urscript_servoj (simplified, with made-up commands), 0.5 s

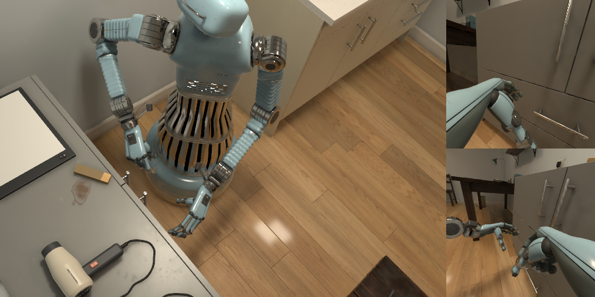R joints -27 43 -11 127 51 -24 12, 311 -158 255, -16 51 -85, 98 18 -8, 10, tips 17 65 127, 16 114 127, 7 70 81, -9 63 72, -21 61 62. L joints 11 14 -32 81 23 -5 37, 481 -46 157, 0 -72 -70, -100 6 -6, 108, tips 16 -23 126, 25 -155 127, 7 -155 127, -11 -156 122, -28 -156 103. Torso joints 210. Camera 1135 -75 1709, -53 10 -84, -5 99 16
right: servoj([-0.4628, 0.7487, -0.1923, 2.2157, 0.8847, -0.4270, 0.2166])
right: rq_move(230)
right: set_thumb([0.017, 0.065, 0.127])
right: set_index([0.016, 0.114, 0.127])
right: set_middle([0.007, 0.070, 0.081])
right: set_ring([-0.009, 0.063, 0.072])
right: set_little([-0.021, 0.061, 0.062])
left: servoj([0.1893, 0.2360, -0.5635, 1.4114, 0.3944, -0.0847, 0.6544])
left: rq_move(0)
left: set_thumb([0.016, -0.023, 0.126])
left: set_index([0.025, -0.155, 0.127])
left: set_middle([0.007, -0.155, 0.127])
left: set_ring([-0.011, -0.156, 0.122])
left: set_little([-0.028, -0.156, 0.103])
set_torso([0.210])

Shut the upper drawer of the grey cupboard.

halt
